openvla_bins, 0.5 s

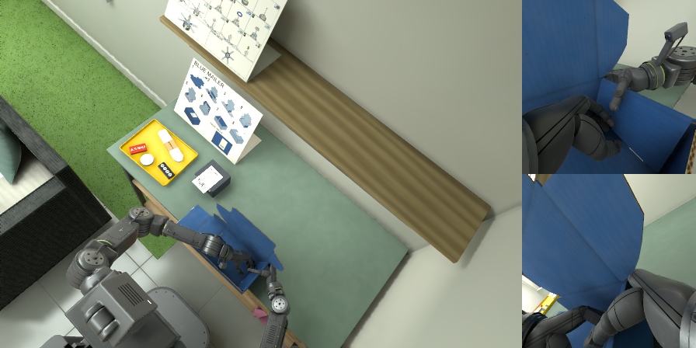R -18 353 1437, -83 -43 34, 55 -64 53, 81, tips 14 -8 102, 18 89 104, 3 90 105, -11 90 102, -22 79 89. L -60 399 1452, 20 87 45, -90 35 -26, 22, tips 12 -22 104, 17 -56 105, 3 -57 105, -10 -55 101, -22 -58 92. Base. Camera 1505, 12 -42 -90

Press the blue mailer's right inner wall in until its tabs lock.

151 128 110 122 134 132 255 128 127 128 128 128 128 128 128 128 128 128 128 128 131 127 128 128 128 128 128 128 72 128 128 128 129 127 128 128 128 128 128 127 128 127 127 128 128 128 128
